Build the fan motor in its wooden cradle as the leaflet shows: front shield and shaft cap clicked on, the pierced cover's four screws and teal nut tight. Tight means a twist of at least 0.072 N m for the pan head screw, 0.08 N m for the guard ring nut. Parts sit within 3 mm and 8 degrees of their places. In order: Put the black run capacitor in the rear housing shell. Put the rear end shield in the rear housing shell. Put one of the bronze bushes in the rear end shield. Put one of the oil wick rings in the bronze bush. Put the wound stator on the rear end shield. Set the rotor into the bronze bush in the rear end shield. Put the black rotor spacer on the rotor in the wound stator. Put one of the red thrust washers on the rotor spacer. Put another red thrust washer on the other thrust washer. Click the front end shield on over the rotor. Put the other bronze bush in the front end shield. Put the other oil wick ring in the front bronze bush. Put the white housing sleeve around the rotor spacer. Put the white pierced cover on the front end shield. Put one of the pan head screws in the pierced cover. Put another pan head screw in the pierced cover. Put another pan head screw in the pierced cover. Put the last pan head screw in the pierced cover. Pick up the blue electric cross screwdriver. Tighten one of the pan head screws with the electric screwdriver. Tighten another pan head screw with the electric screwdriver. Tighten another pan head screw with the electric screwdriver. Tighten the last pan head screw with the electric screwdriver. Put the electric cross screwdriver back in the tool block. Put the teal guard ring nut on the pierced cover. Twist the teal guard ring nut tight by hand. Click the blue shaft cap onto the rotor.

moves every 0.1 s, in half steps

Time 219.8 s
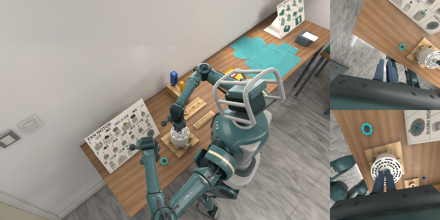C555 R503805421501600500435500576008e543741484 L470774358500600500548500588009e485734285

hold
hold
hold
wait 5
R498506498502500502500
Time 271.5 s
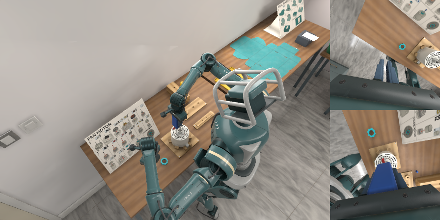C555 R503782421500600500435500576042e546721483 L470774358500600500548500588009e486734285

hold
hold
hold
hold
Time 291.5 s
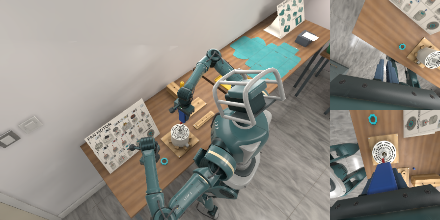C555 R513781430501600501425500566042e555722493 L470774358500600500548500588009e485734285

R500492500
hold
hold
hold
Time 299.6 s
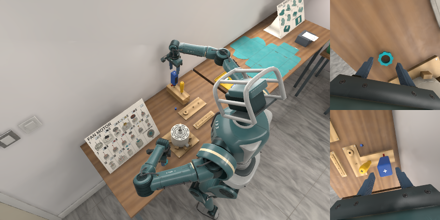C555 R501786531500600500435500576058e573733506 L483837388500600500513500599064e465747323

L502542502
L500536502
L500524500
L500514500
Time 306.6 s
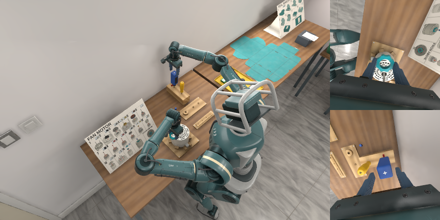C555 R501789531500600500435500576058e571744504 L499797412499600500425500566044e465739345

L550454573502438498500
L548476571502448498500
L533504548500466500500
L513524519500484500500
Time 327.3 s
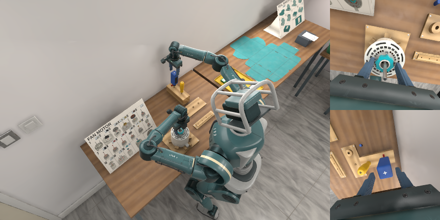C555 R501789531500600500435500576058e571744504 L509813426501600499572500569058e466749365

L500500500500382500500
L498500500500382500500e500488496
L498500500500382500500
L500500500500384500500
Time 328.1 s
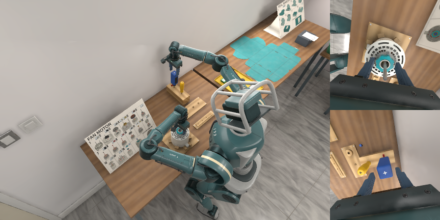C555 R501789531500600500435500576058e571744504 L509813426500600500422500562058e467747365

L500500500502382500500
L500500500502382500500
L500500498500382500500e504488504
L500500498500382500500
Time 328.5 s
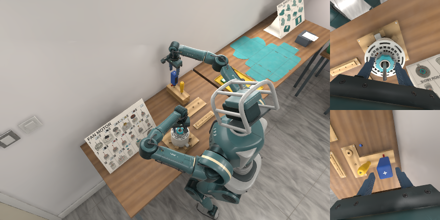C555 R501789531500600500435500576058e571744504 L509813426500600500400500493058e467745365

L502500500500382500500
L502500500500384500500
L500500500500382500500
L500500500500384500500e504482502
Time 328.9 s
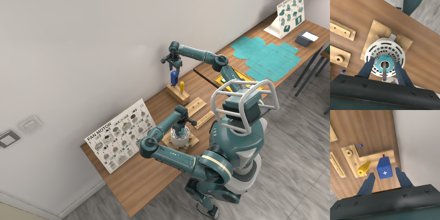C555 R501789531500600500435500576058e571744504 L509813426499600500449499414058e468743365

L500500500500386500500
L500500500500408500500
L502500500500436500500
L500500500500466500500
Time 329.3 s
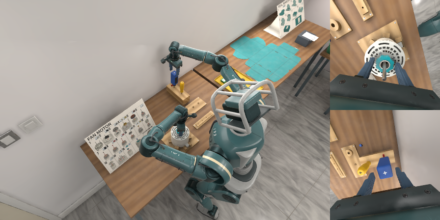C555 R501789531500600500435500576058e571744504 L509813426499600499506499400058e468740365

L500500500500488500484
hold
hold
hold
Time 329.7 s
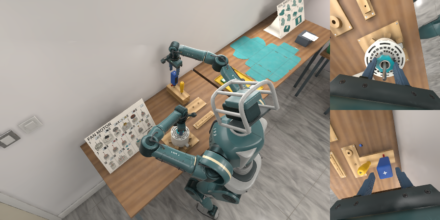C555 R501789531500600500435500576058e571744504 L509813426500600499508499400045e468740365

L500500500
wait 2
L500500500500526500500
L500500500500558500500
L500500500500586500500
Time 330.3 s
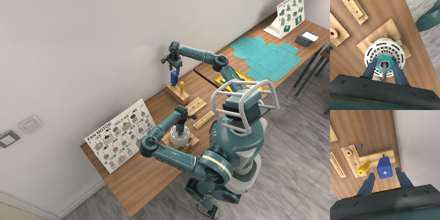C555 R501789531500600500435500576058e571744504 L509813426500600499481499402045e468741365

L500500500500606500500
L500500500500616500500
L498500500500616500500
L498500502500616500500e498506498
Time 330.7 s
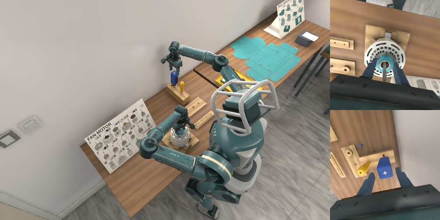C555 R501789531500600500435500576058e571744504 L509813426500600500415500448045e467744365

L498500502500618500500
L500500502500618500500
L500500502500616500500
L500500502500618500500
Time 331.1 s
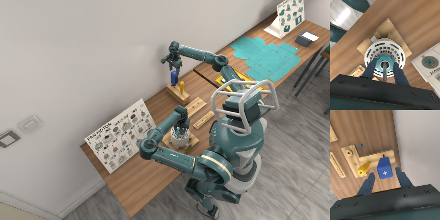C555 R501789531500600500435500576058e571744504 L509814426500600500405500530045e467745364

L500500502500618500500
L500500502500618500500e500500500
L500500502500616500500
L502500502500618500500
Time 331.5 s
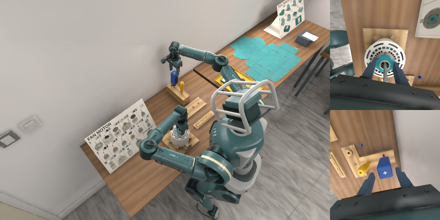C555 R501789531500600500435500576058e571744504 L509814426500600500460500592045e467747364

L502500502500618500500
L502500502500618498500
L502500502500618498500
L502500502500616500500
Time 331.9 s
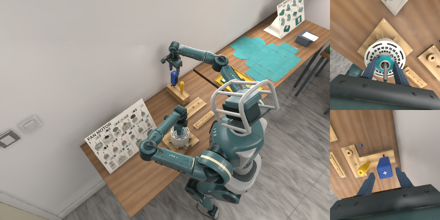C555 R501789531500600500435500576058e571744504 L509814426501600500543500590045e466749364

L502500500500618500500e500504502
L502500500500620500500
L502500500500614498500
L502500500500592500500
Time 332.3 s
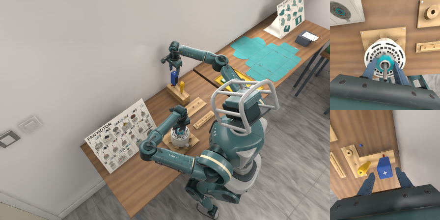C555 R501789531500600500435500576058e571744504 L509814426501600499596500530045e466750364

L502500500500564500500
L502500500500536500500
hold
hold
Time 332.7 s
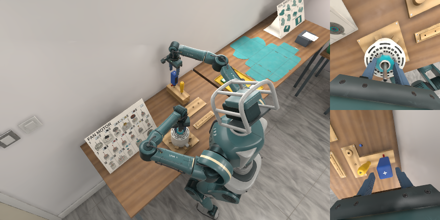C555 R501789531500600500435500576058e571744504 L509814426500600499600500508045e466751365

hold
L502500500500500500513
hold
hold
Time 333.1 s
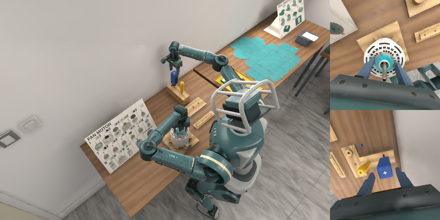C555 R501789531500600500435500576058e571744504 L509814426500600499600500507058e466751365

hold
L498500500500484500500
L498500500500458500500e500492498
L500500500500428500500
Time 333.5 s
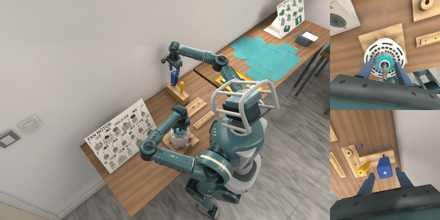C555 R501789531500600500435500576058e571744504 L509814426500600499596500527058e466750365

L500500500500404500500
L500500500500388500500
L498500500500384500500e500492498
L500500500500384500500
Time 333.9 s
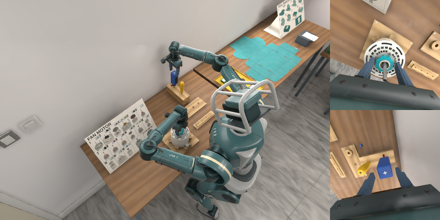C555 R501789531500600500435500576058e571744504 L509814426500600500547500588058e466749365

L500500500500382500500
L500500500500382500500
L500500500502382500500e500488496
L500500500502382500500
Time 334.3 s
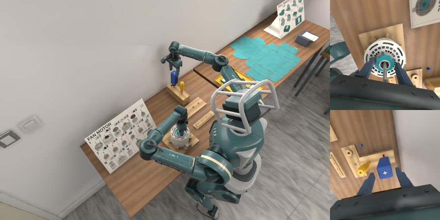C555 R501789531500600500435500576058e571744504 L509814426500600500464500593058e467748365

L500500498500382500500
L500500498500382500500
L500500500500382500500
L500500500500384500500e502488502
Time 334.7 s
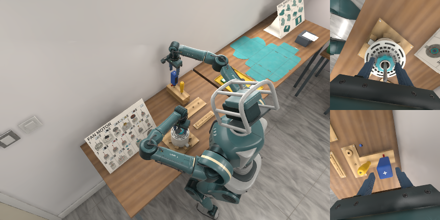C555 R501789531500600500435500576058e571744504 L509814426500600500406500534058e467747364

L500500500500384500500
L500498500500384500500
L500500500500382500500
L500500500500382500500
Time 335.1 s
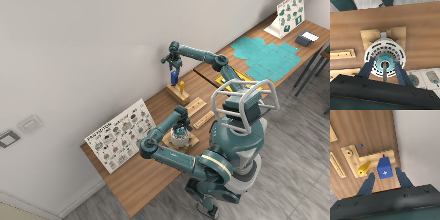C555 R501789531500600500435500576058e571744504 L509814426500600500412500452058e467745365

L500500500500382500500e504486504
L500500500500384500500
L502500500500382500500
L502500500500396500500
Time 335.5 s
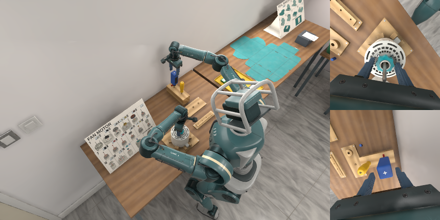C555 R501789531500600500435500576058e571744504 L509814426500600499479499402058e468742365

L500500500500422500500
L500500500500452500500
hold
L500500500500496500484
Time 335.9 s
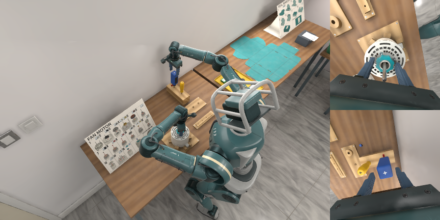C555 R501789531500600500435500576058e571744504 L509814426500600499508499400058e468742365

hold
hold
hold
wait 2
L500500500500526500500
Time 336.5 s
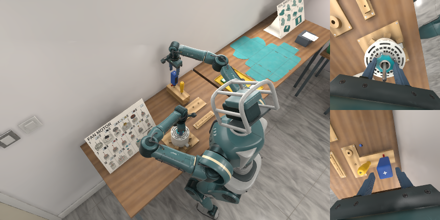C555 R501789531500600500435500576058e571744504 L509814426500600499508499400045e468742365

L500500500500556500500
L500500500500584500500e500502500
L500500500500602500500
L500500500500612500500
